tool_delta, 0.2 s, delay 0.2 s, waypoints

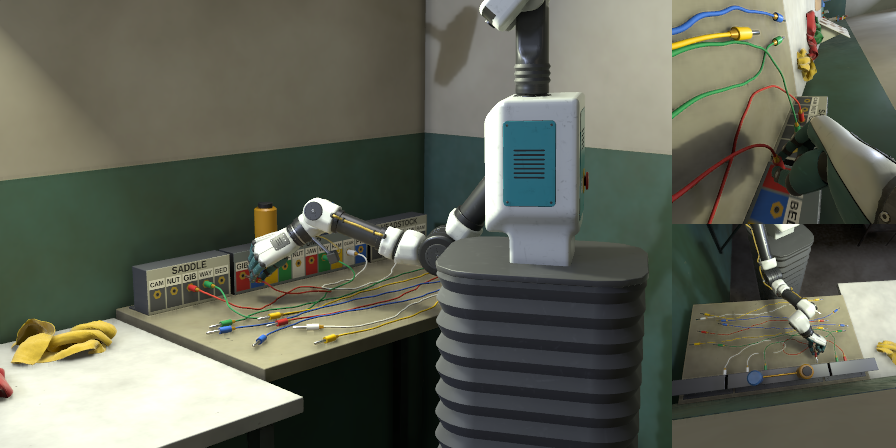R -194 569 2179, -46 73 50, -74 0 -67, 2, tips 16 35 124, 15 59 126, 7 44 66, -10 42 59, -21 41 53. Base. Camera 1442, 0 20 98, 100 1 0

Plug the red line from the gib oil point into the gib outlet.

R494499504500502501498t501506498i501493498m500500500r500500499l500500500 B500500500
